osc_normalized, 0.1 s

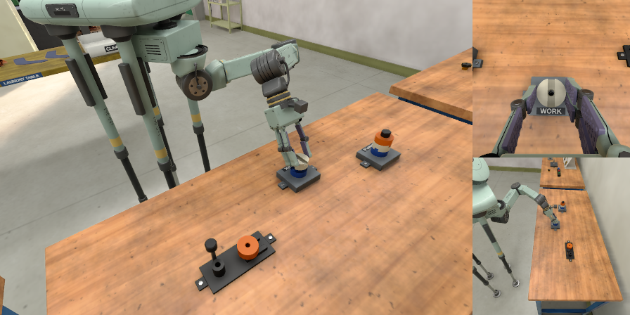R 646 -184 81, 46 -31 -83, -56 -83 0, 46. Camera 723 -723 519, -34 69 -63, 92 39 -7

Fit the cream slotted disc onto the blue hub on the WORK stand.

[0.001, 0.000, -0.014, 0.000, 0.000, 0.000, 0.40]
